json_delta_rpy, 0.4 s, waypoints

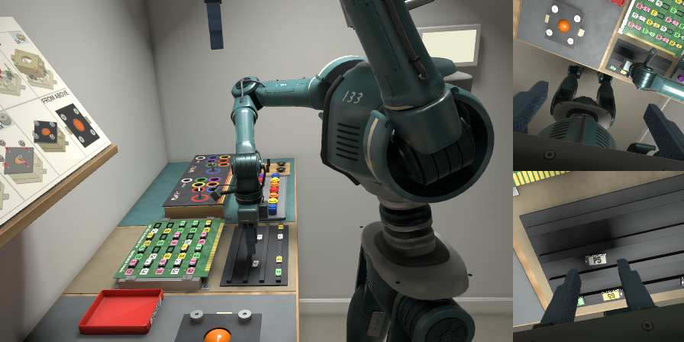R 314 -162 928, 0 0 -100, -15 -99 0, 43. L 353 0 1438, 0 0 -100, 0 -100 0, 110. Base. Camera 339 830 1482, -5 -94 -34, -100 7 -7

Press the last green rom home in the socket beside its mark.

{"right": {"position": {"x": -53.8, "y": 60.1, "z": -14.0}, "rotation": {"roll": 0.7, "pitch": 0.1, "yaw": -0.1}}, "left": {"position": {"x": 0.2, "y": -0.1, "z": -0.2}}, "base": {"forward": 0.1, "left": -0.1, "turn_left": 0.0}}
